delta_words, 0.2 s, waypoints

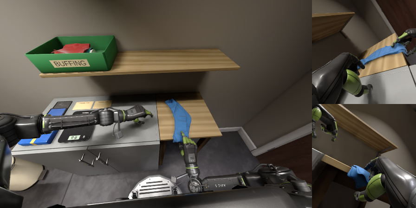R 149 598 258, -14 40 90, 6 -91 41, 45, tips 15 6 125, 15 89 126, 6 44 74, -10 40 66, -21 39 60. L -52 512 339, 43 87 23, -78 49 -39, 32, tips 15 -14 124, 15 -79 126, 6 -43 74, -10 -40 66, -21 -39 59. Base. Camera 1382, 0 74 67, 100 0 0

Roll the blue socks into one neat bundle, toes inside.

R up 2 away 1 tipaway 0 close 3t500502500i500498500m500500500r501500500l500500500 L right 0 open 1t500500500i500500500m499500500r500500500l500500500 B500500500
